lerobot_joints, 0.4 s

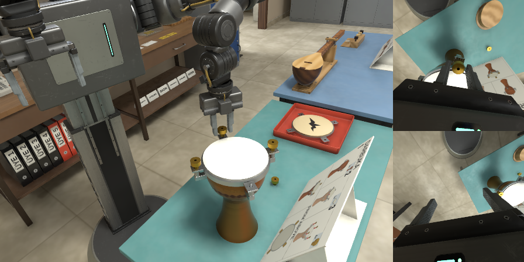R joints 136 25 -94 129 -73 41 -161, 360 -143 545, 0 0 -100, 0 100 0, 110. L joints 107 32 -114 117 -70 5 151, 467 229 310, 0 1 -100, 38 92 1, 35. Torso joints 803. Base. Camera 989 -205 780, -69 45 -57, 60 79 -10
{"right_j1.pos": 135.9, "right_j2.pos": 25.0, "right_j3.pos": -94.4, "right_j4.pos": 129.4, "right_j5.pos": -72.8, "right_j6.pos": 41.3, "right_j7.pos": -160.8, "right_grip.pos": 100, "left_j1.pos": 106.7, "left_j2.pos": 32.3, "left_j3.pos": -114.4, "left_j4.pos": 117.4, "left_j5.pos": -70.3, "left_j6.pos": 5.4, "left_j7.pos": 150.6, "left_grip.pos": 32, "t1.pos": 802.7, "forward.pos": 0.0, "left.pos": 0.0, "turn_left.pos": 0.0}

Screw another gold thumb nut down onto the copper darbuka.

{"right_j1.pos": 135.9, "right_j2.pos": 25.0, "right_j3.pos": -94.4, "right_j4.pos": 129.4, "right_j5.pos": -72.8, "right_j6.pos": 41.3, "right_j7.pos": -160.8, "right_grip.pos": 100, "left_j1.pos": 106.7, "left_j2.pos": 32.3, "left_j3.pos": -114.4, "left_j4.pos": 117.5, "left_j5.pos": -70.3, "left_j6.pos": 5.4, "left_j7.pos": 150.2, "left_grip.pos": 19, "t1.pos": 802.7, "forward.pos": 0.0, "left.pos": 0.0, "turn_left.pos": 0.0}
